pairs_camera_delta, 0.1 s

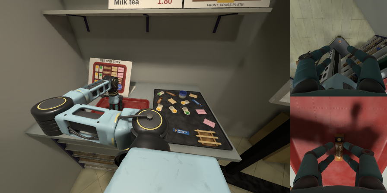R -197 91 689, 0 80 60, 10 -60 79, 22, tips 19 -19 131, 19 19 131, -19 19 131, -19 -19 131. L -247 405 -132, 0 80 60, -63 -47 62, 40, tips 19 28 131, 19 -28 131, -19 -28 131, -19 28 131. Base. Head -83 37. Camera 1315, 0 -80 -60

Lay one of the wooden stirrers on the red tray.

R: position x=+0 y=-19 z=-14 grip=+1 thumb thumb_x=+0 thumb_y=+0 thumb_z=+0 index index_x=+0 index_y=+0 index_z=+0 middle middle_x=+0 middle_y=+0 middle_z=+0 ring ring_x=+0 ring_y=+0 ring_z=+0 | L: position x=+0 y=+0 z=+0 grip=+1 thumb thumb_x=+0 thumb_y=+0 thumb_z=+0 index index_x=+0 index_y=+0 index_z=+1 middle middle_x=+0 middle_y=+0 middle_z=+1 ring ring_x=+0 ring_y=+0 ring_z=+1 | base forward=+0 left=+0 turn_left=+0.0
